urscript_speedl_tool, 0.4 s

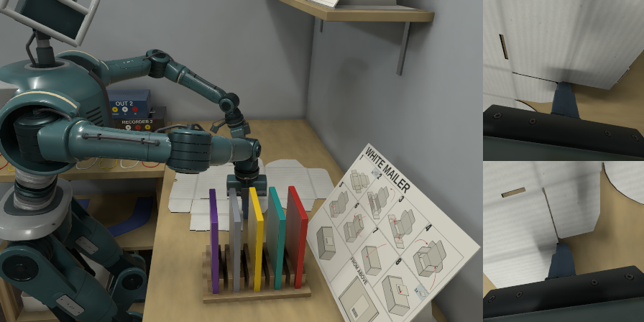R 27 651 978, 2 100 1, 100 -2 0, 0. L 25 649 1394, 29 96 0, -1 1 100, 0. Base. Camera 664, 1 44 90, 100 -2 0

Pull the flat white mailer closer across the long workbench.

speedl(in_tool([-0.041, -0.135, -0.002, 0.00, 0.00, 0.16]), a=5) # right
rq_move(255) # right
speedl(in_tool([0.067, -0.044, -0.022, 0.04, -0.01, 0.15]), a=5) # left
rq_move(253) # left
set_base([0.000, 0.000, 0.000])
